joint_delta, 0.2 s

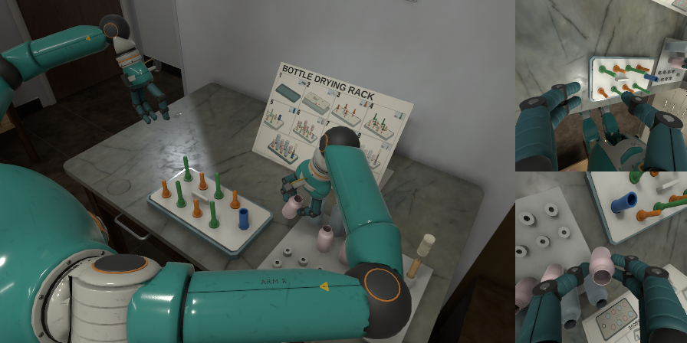R joints 84 76 -49 98 102 -79 -30, 538 -234 884, 6 36 -93, 31 88 36, 26, tips 0 -22 145, 12 21 146, -12 20 147. L joints 90 77 -43 99 -69 87 -44, 517 209 968, 1 -43 -90, 0 -90 43, 58, tips 0 38 145, 12 -37 146, -12 -37 147. Torso joints 391. Base. Camera -6 -512 1508, 61 44 -66, 60 -80 1

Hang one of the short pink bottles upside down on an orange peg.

R437538553506619590403485t500515495i500488496m500488496 L448481538519555401499500t500500500i500500500m500500500 T498 B500500500
